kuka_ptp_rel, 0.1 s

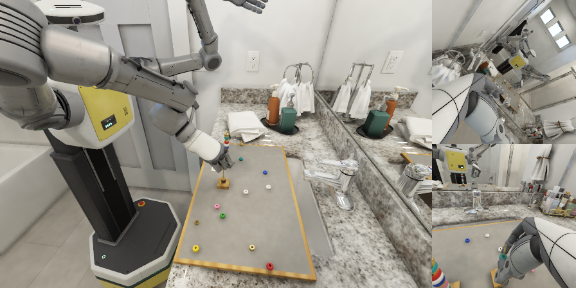R joints 118 57 -115 120 -124 56 -38, 602 -122 106, 24 38 -89, 87 -50 2, 3, tips 17 36 122, 19 64 124, 7 48 73, -11 45 65. L joints 74 57 -2 119 68 -99 136, 609 229 551, 50 -85 -19, -77 -53 35, 104, tips 9 10 133, 25 -112 135, 7 -113 135, -11 -113 131. Torso joints 678. Base. Camera 716 -609 512, -23 80 -55, 97 26 -2

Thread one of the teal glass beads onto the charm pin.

R: PTP_REL {A1 -1.67, A2 -0.94, A3 -0.11, A4 0.13, A5 -2.30, A6 0.50, A7 1.88}
R: GRIP(0.0)
L: PTP_REL {A1 -0.09, A2 0.00, A3 0.03, A4 0.10, A5 -0.02, A6 0.01, A7 0.04}
